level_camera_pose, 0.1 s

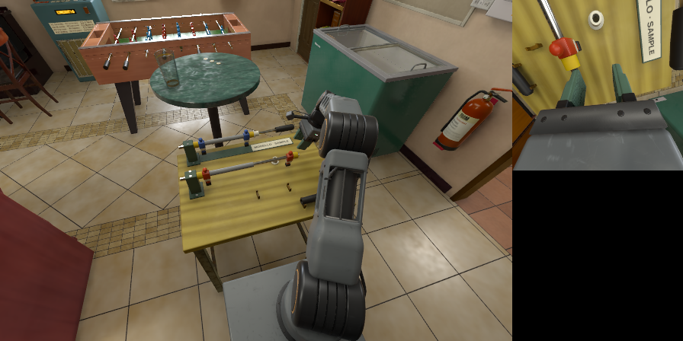R 180 572 652, -37 93 2, -14 -8 99, 45. Camera 692, 0 75 66, 100 0 0
R545643413463593502486492599045

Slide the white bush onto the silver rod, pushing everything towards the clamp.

R539644416488599502497498600045
